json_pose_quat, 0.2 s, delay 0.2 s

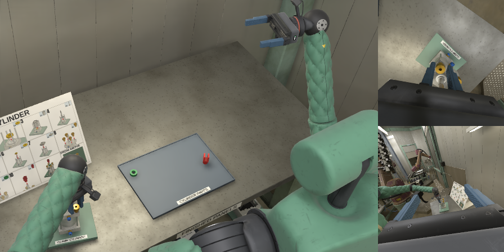R 731 -159 681, 7 99 -7, 100 -8 -6, 110. L 615 461 157, 0 0 -100, -42 91 0, 28. Base. Camera -383 644 1656, 60 -33 -73, -37 -92 12
{"right": {"position": [0.731, -0.159, 0.681], "rotation": [0.477, -0.550, -0.483, -0.486], "gripper": 0.110}, "left": {"position": [0.615, 0.461, 0.157], "rotation": [0.001, 0.215, -0.977, 0.001], "gripper": 0.028}, "base": [0.000, 0.000, 0.000]}

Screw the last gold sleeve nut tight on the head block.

{"right": {"rotation": [0.477, -0.549, -0.483, -0.486]}, "left": {"position": [0.615, 0.461, 0.156], "rotation": [0.003, 0.628, -0.778, 0.002]}}
